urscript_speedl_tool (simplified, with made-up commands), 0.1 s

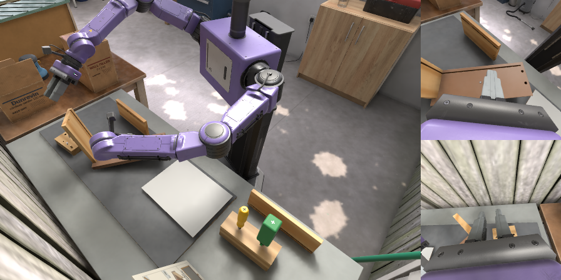R -549 574 722, -47 57 -68, -82 1 57, 24. L -288 717 659, 5 63 77, 100 0 -7, 0. Base. Camera 1624, 3 74 67, 100 -4 0

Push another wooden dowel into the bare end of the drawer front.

right: speedl(in_tool([0.000, 0.000, 0.000, 0.00, 0.00, 0.00]), a=5)
right: rq_move(191)
left: speedl(in_tool([-0.056, 0.024, 0.049, -0.13, -0.06, 0.06]), a=5)
left: rq_move(255)
set_base([0.000, 0.000, 0.00])
